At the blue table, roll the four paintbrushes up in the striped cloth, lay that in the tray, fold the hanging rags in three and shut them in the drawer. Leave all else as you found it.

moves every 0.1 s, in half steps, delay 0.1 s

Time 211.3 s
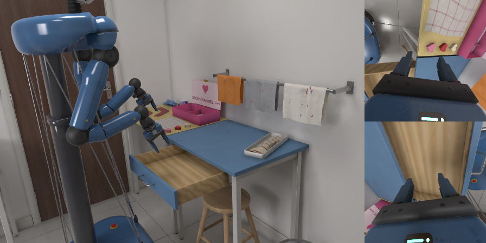C517 R468640619539589524424546454069e383599555 L444622722538590523577456546071e361609674

R559446560507500489506 L542460502508500486506
R560442561507500489500 L544458503508500486500
R561440563507500489507 L547456503506500487506
R561440563507500489500 L547456503507500489500
R562440565507500489506 L549456502507500489506
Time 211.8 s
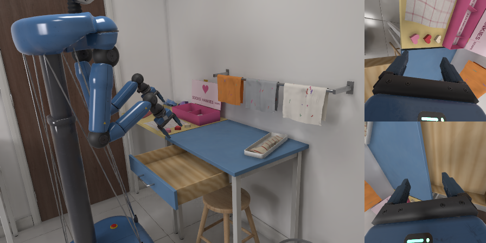C517 R483626635548583529429556457082e398606566 L455612723547583528571445543083e367608677

R560440564506500491500 L550458504505500490500
R558440562505500492506 L550458504506500491506
R560442561505500492500 L551458506505500492500
R559444560503500493500 L551460506503500493500
R557446556504500495500 L552462507503500493500
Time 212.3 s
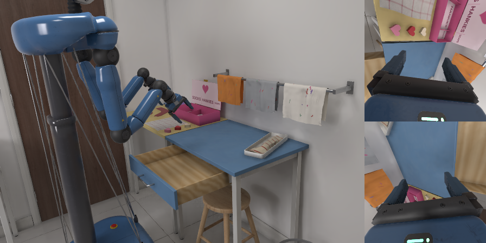C517 R501608654554577533434564460094e422608589 L471599725555577533566436540094e382605682

R557448556504500495500 L554462506
R556448555502500496500 L555460508502500496500
R554448556502500496500 L558460509502500496500
R554450556502500496500 L560462509502500496500
R556448555502500496500 L561462511502500496500
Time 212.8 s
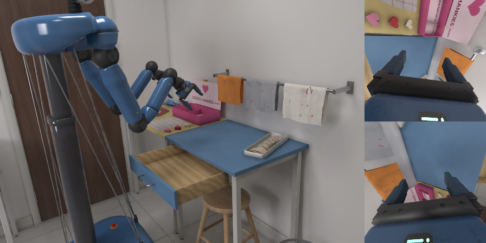C517 R515595669557575534436567462094e437603603 L485589727557575535564433539094e394600686

R555448553502500496500 L564460512502500496500
R553448554502500496500 L567458512502500496500
R553450554502500496500 L570460513
R555450553 L571460514501500497500
R554450551501500497500 L572458513
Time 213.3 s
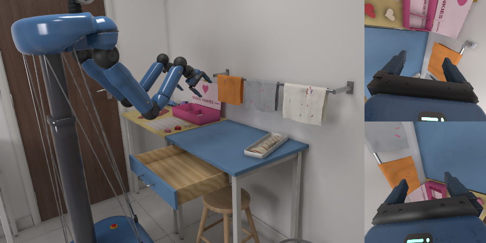C517 R532580686559572536438569463094e455589621 L506577731559572536562431538094e414588691

R552450552502500496500 L573458515502500496500
R552452552 L575458517
R551452551 L576458516
R551450551 L578456515
R549454547 L573460515
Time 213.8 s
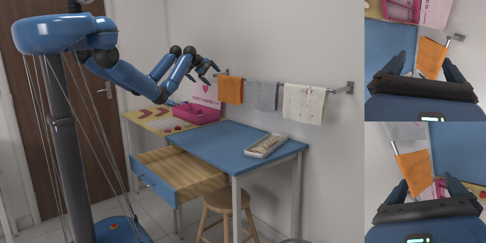C517 R546566701560571536439570463094e466572634 L527566736560571537561430537094e430570695

R530472528 L544476510
L513492501
L499498498501502497500
hold
hold
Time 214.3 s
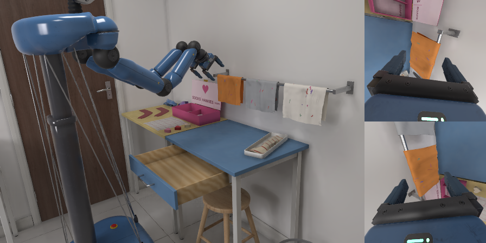C517 R550563704560571536439570464094e469566636 L533563738561571536560429536094e433565696

L500500500
hold
R503500501
R502500499
L499498498
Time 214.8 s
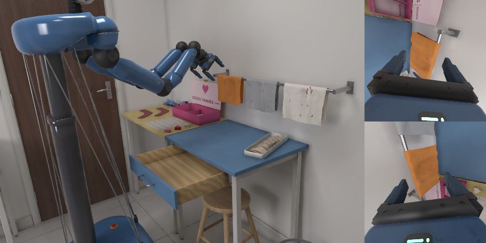C517 R551563705560571536439570464094e469566636 L533563738561571536560429536094e433565696

hold
hold
L500500500
R500504500 L500504500
R500518500e500520500 L500518500e502516499
R500534500e500538500 L500534500e502534499
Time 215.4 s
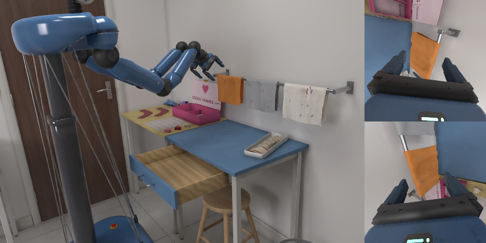C517 R551564704560571536439570464094e469568636 L533564738561571536560429536094e433566696

R500544500e500546500 L500544500e500544500
R501542502e500544500 L500542500e500542500
R500534500e500538500 L500536500e502536499
R497518499e500524500 L499520498e502522499
R497504499
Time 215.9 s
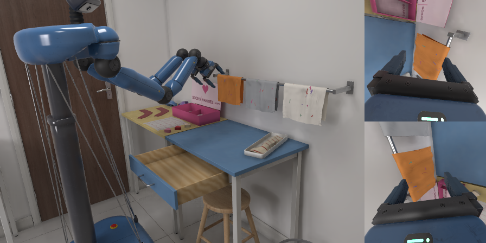C517 R551574705560571536439570464094e469577636 L533574738561571536561429537094e433576696

L497496499
hold
hold
hold
B501502500
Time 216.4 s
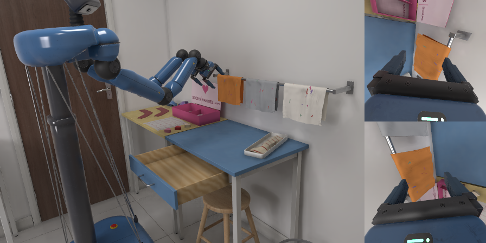C517 R550575705560571536439570464094e469578636 L533575738561571536560429536094e433577696

B506507500
B514513499
B520518500
B522521500
B521521500
